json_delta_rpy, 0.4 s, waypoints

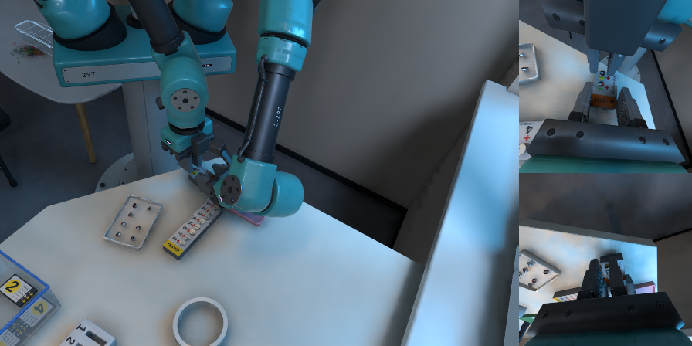R 523 25 47, 6 4 -100, -50 87 0, 14. L 566 62 32, -73 -43 -52, -51 86 0, 39. Camera 1083 -89 684, -59 30 -75, 31 94 13

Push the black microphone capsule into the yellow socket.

{"right": {"position": {"x": -1.2, "y": 1.7, "z": 2.0}, "rotation": {"roll": -2.0, "pitch": 3.2, "yaw": -0.5}}, "left": {"position": {"x": 0.0, "y": 0.0, "z": 0.1}, "grip": 0.37}}
